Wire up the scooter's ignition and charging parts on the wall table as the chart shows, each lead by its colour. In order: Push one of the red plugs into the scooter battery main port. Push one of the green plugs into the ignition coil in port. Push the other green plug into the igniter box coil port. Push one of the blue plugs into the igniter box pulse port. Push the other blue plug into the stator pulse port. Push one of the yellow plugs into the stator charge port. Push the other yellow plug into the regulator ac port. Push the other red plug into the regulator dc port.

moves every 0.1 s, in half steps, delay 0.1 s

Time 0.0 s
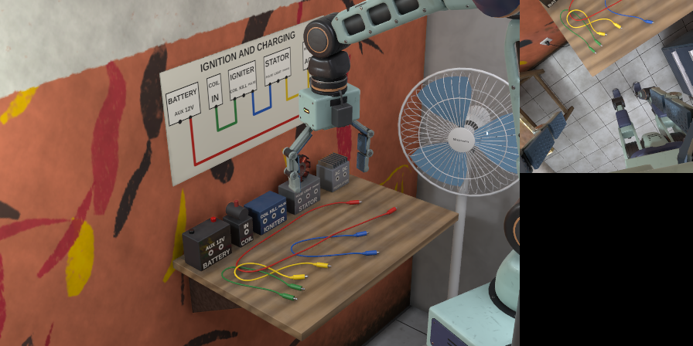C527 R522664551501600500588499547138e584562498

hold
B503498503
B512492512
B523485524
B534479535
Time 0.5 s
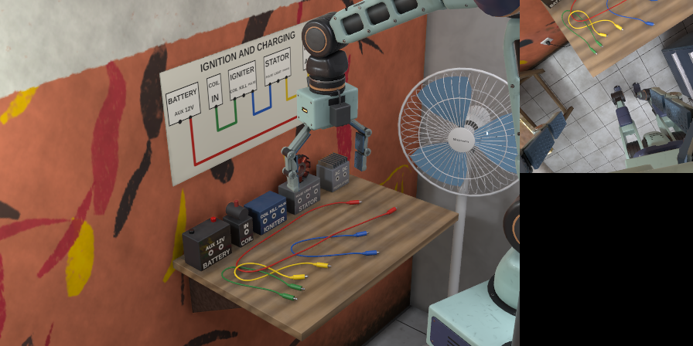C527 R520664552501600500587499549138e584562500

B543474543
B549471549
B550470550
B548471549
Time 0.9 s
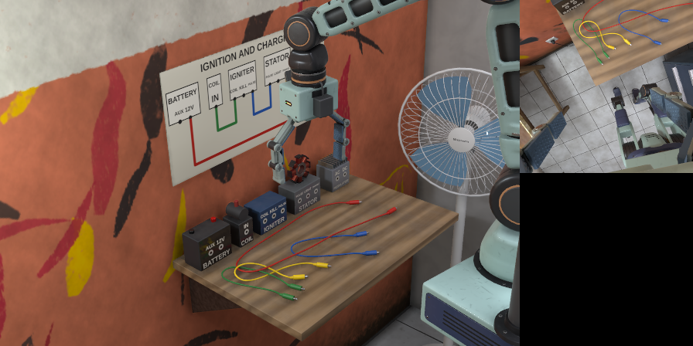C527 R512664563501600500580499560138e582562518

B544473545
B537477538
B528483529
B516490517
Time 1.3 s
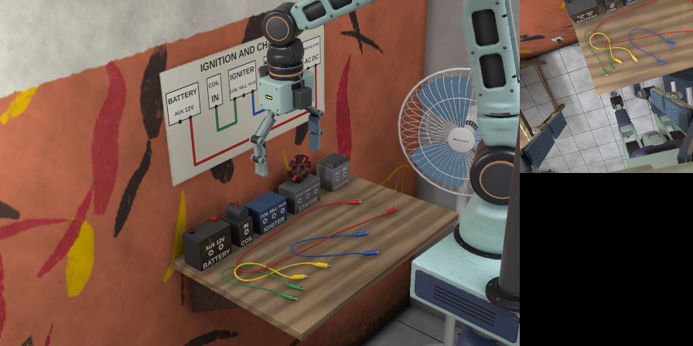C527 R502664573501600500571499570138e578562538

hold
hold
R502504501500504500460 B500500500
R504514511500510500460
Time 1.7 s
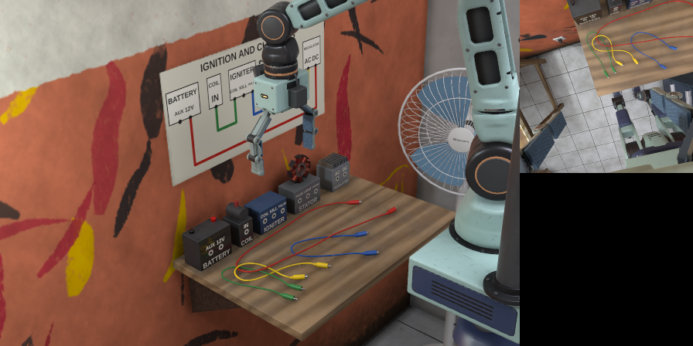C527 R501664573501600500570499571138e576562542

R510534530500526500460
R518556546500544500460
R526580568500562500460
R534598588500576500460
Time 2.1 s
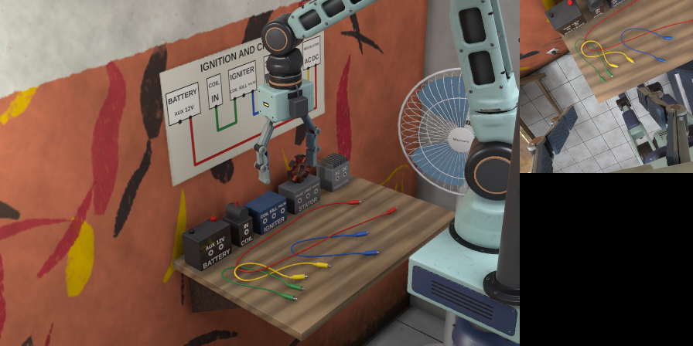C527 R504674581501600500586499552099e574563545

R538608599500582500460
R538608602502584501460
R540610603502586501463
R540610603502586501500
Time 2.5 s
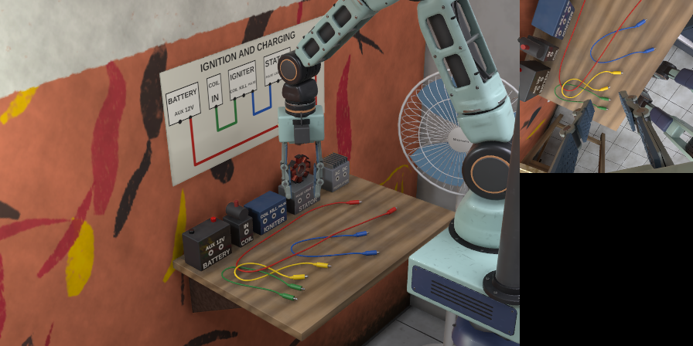C527 R512697602501600499600499491041e561568555

R539608605503586500500
R539604605503586500500
R540590603502586501500
R540572603503586502500
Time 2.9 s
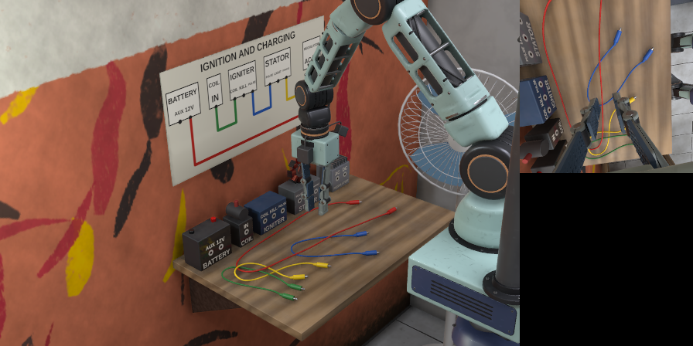C527 R521721624501600498574498433026e547582572

R540546606504586501500
R537522603503584500500
R537506603502586501500
R537502601502586501500
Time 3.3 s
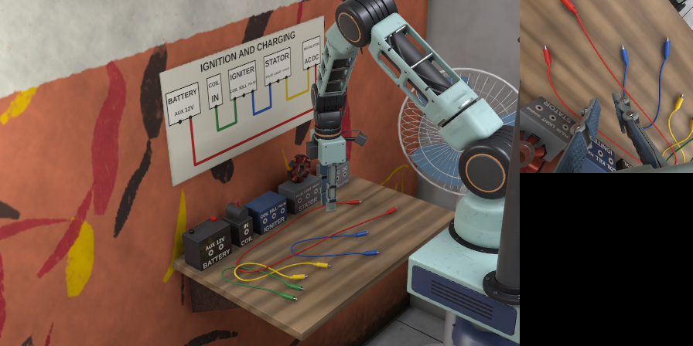C527 R530729647501600499517499401026e542596585

R537500596502584501500
R534500591502580501500
R530500576502568501500
R520500556501552498500
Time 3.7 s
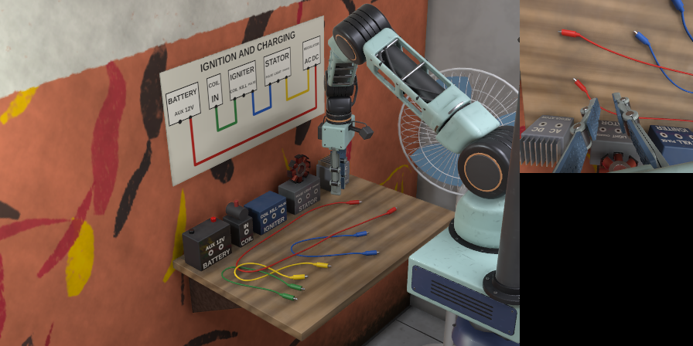C527 R538729668500600499456499410026e541608595

R513498532501532498500
R505500516502516501500
hold
hold
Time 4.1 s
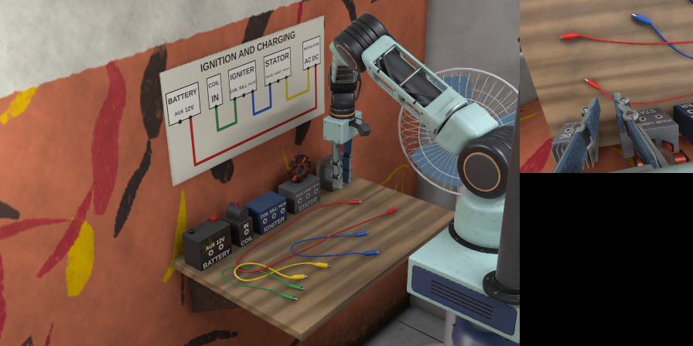C527 R540729674500600499438499422026e542613600

hold
R503500500501492498500
R509502502500482500500
R518506503500460500500
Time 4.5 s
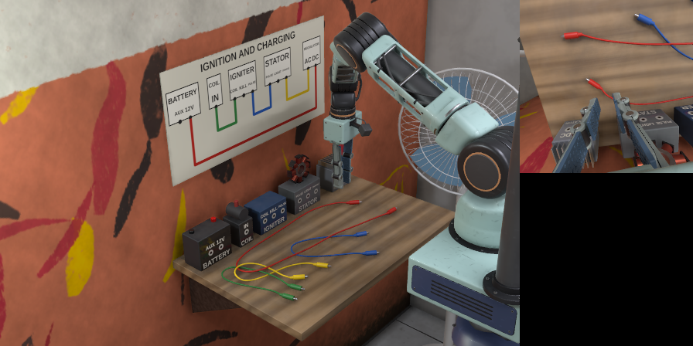C527 R541730674500600500441500419026e542613600

R529508505500438500500
R532510504500428500500
R532510504500432500500
R523508503500452500500
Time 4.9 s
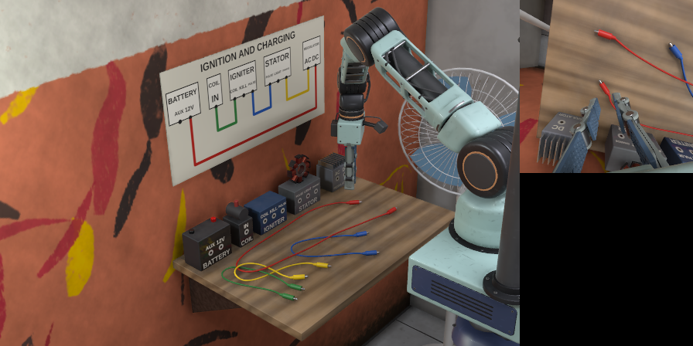C527 R547731675500600499483499401026e547611603

R512502501500474500500
R504500501500490500500
hold
hold
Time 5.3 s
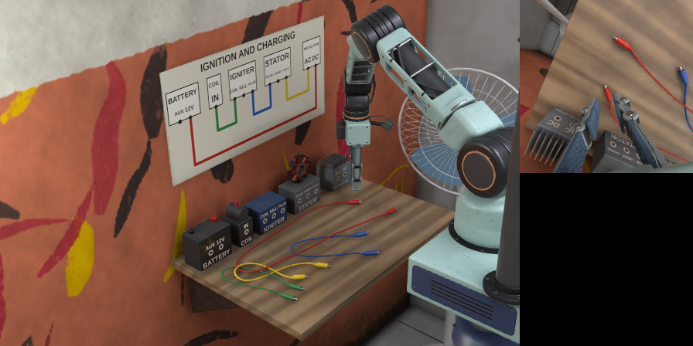C527 R549732676500600499501499400026e551610605

hold
R497504500500498500500
R496512499
R492530497500496500500
R488544496500494500500
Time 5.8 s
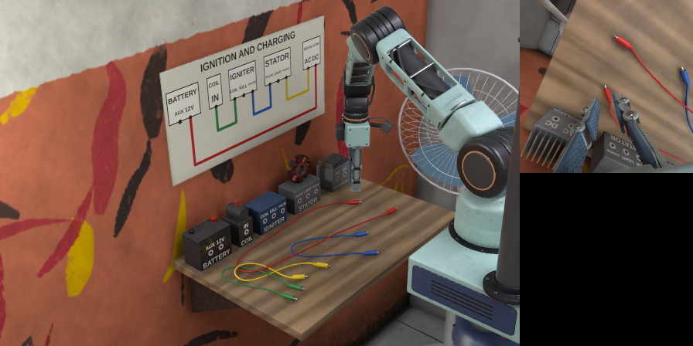C527 R549734675500600499502499400026e551611605

R492550497
R496548499
R498534499
R498518499
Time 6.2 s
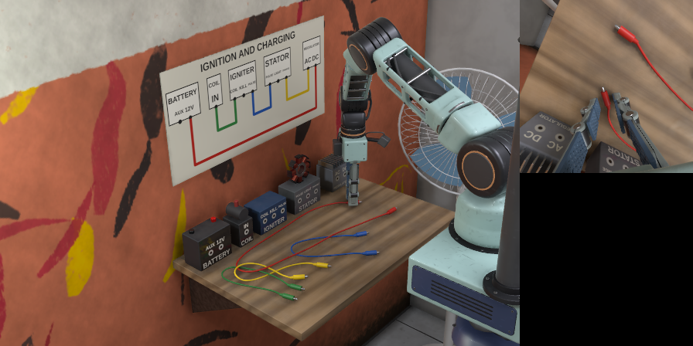C527 R547744675500600499504499400026e549618607

R500506500
hold
hold
R500504500500498500490
R500500500500498500490
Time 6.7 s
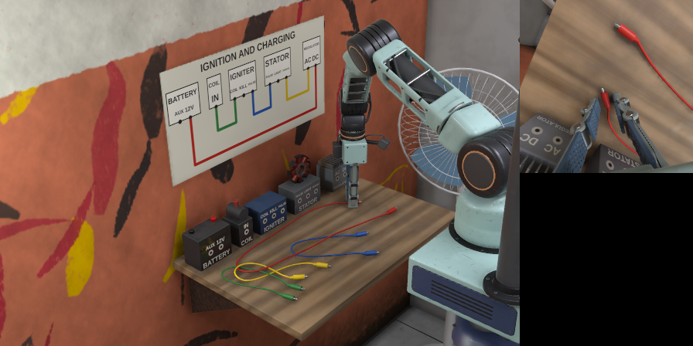C527 R547745675500600499504499400026e549619608

R500500500500498500490
R500498500500500500485
hold
hold
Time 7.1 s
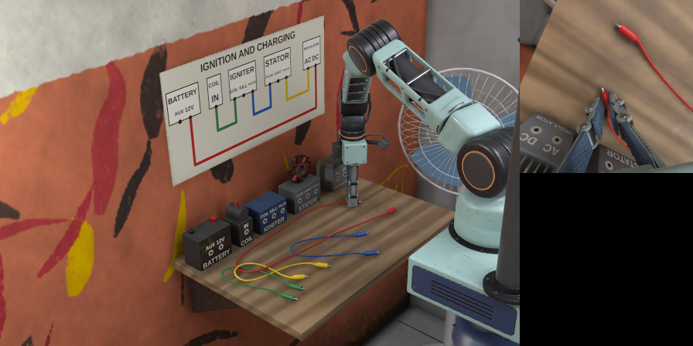C527 R547745675500600499505499400011e549619608

hold
R500494500
R500486500
R498468499500498500500
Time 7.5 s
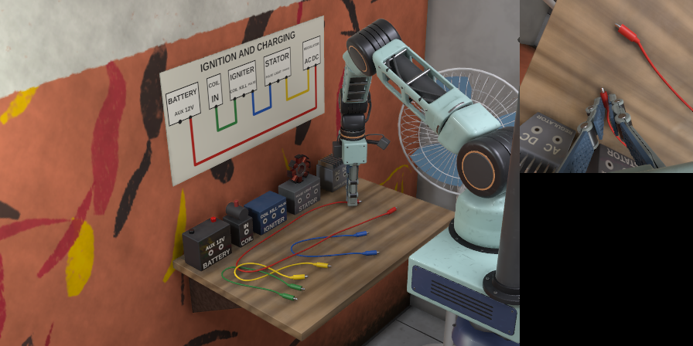C527 R547745675500600499505499400010e549618607

R495454494500494500500
R485448481500484500500
R471454468498472499500
R455470451498452499500
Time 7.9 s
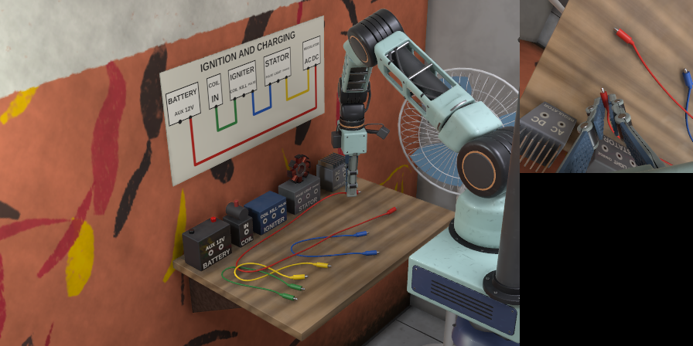C527 R545736673500600500511500401010e549611604

R439488431498438499500
R429498418500430500500
R421500412500426500500
R421500412500424500500
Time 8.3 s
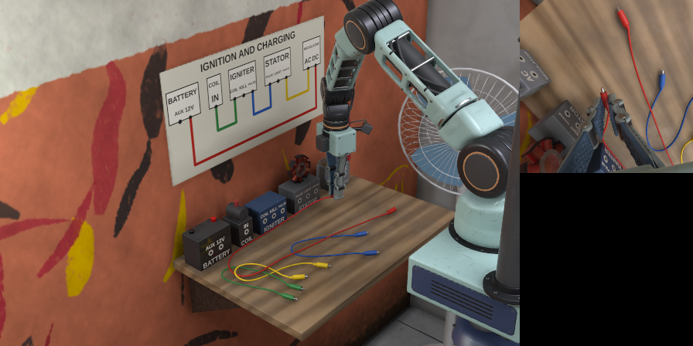C527 R533732659500600500552500415010e546602595

R419500411498424499500
R419502411497426500500
R420502410497424500500
R420500410499424502500
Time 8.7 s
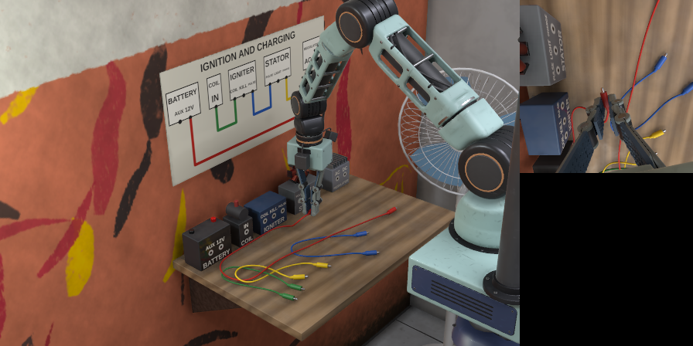C527 R515732640501600500590499457010e542597587

R419500411499426502500
R421506412500426500500
R419510411500424500500
R424514412500426500500
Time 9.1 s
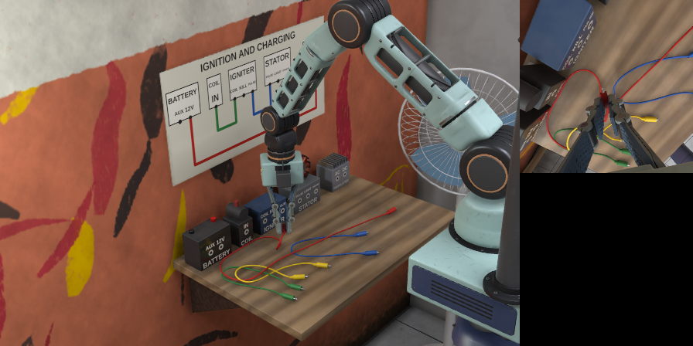C527 R498732620501600500599499514010e537595579

R429518418499430502500
R441518435499440502500
R457514455499454502500
R475510471500472500500
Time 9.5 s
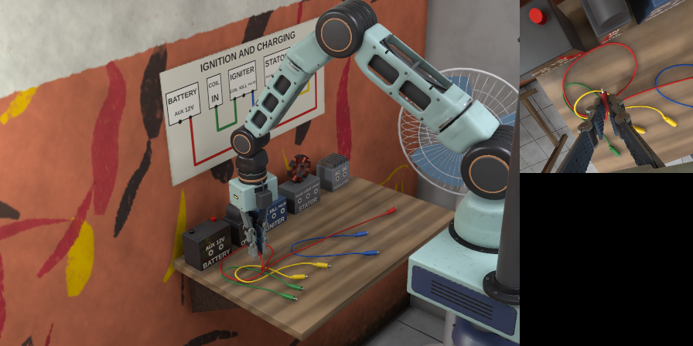C527 R482736603501600500579500562010e531598574

R488506486500486500500
R495502496
hold
hold
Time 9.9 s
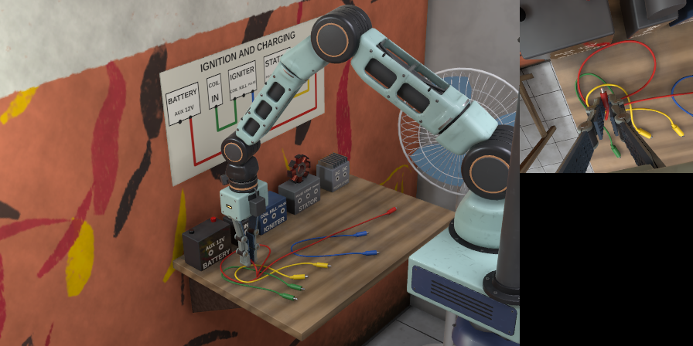C527 R479737599501600500569500573010e529600573

R501500498
hold
R500500500
hold
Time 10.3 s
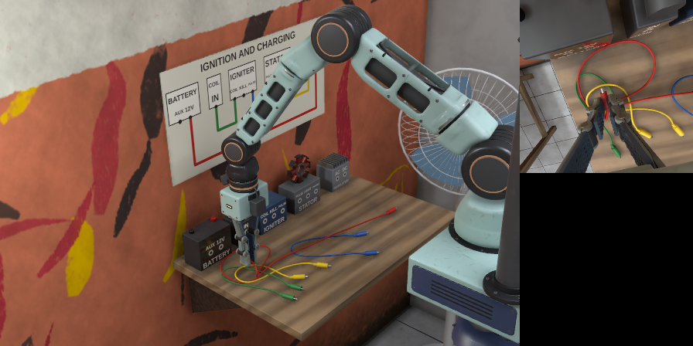C527 R479737599501600500569500572010e529600573

R498500503
R491500508
R480500520
R468500529
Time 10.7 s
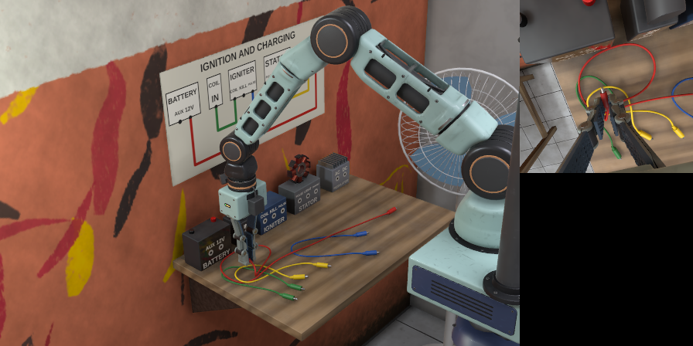C527 R477737600501600500569500572010e529601573

R462500534
R461500535
R467500533
R474500528
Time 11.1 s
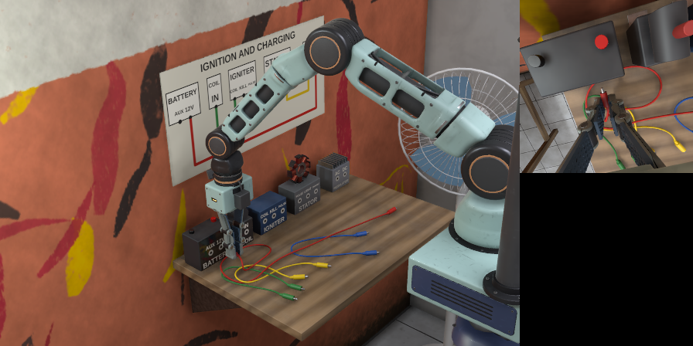C527 R469737608501600499569500572010e526607576

R480500520
R482500517
R478500519
R475500523
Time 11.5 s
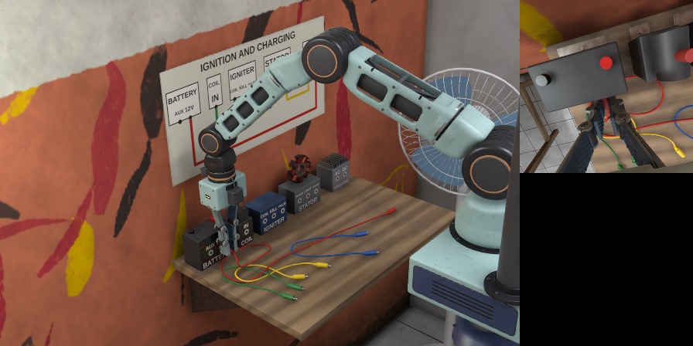C527 R467737610503600498569499572010e524612578

R477500523
R479500521
R480500520505500506500
hold
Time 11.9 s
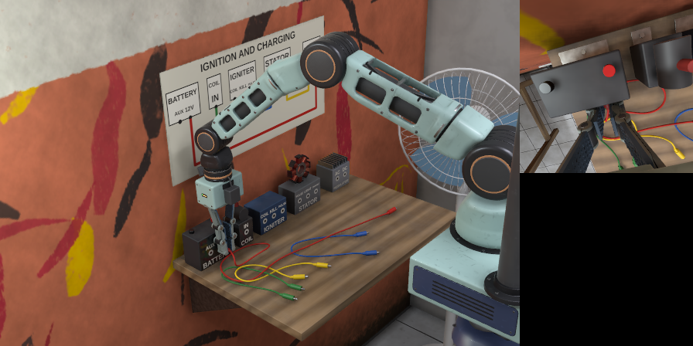C527 R465737611503600498569499572010e524614579

hold
R490500510
R498500503505500506516
R502500501
R502498501
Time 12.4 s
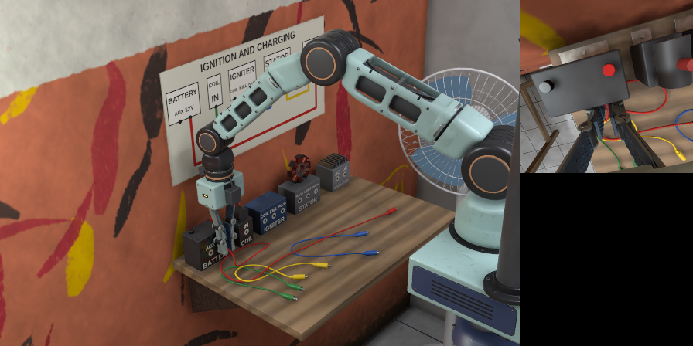C527 R465737611502600499569500572010e524613579

R504496495
R504488495
R510476490
R516466485500498500500
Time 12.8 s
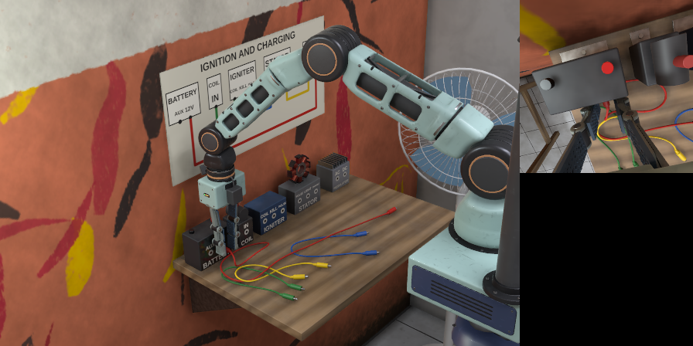C527 R466736611500600500569500572026e525610578

R517462480500492500500
R521466479500480500500
R523478477500458497500
R524490475500436497500
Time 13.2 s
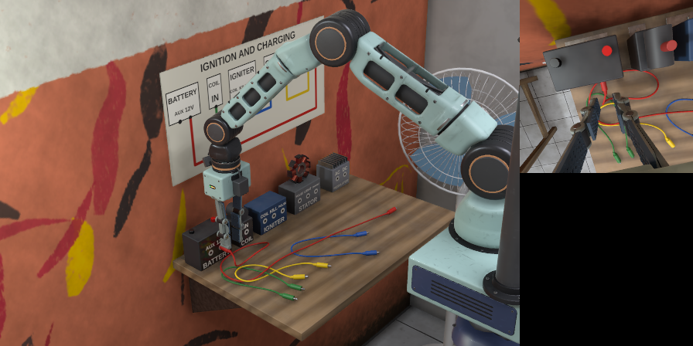C527 R470729607500600500564500577026e529602575

R527498471500416500500
R533500467500402500500
R535500464500396500500
R533500463500394500500
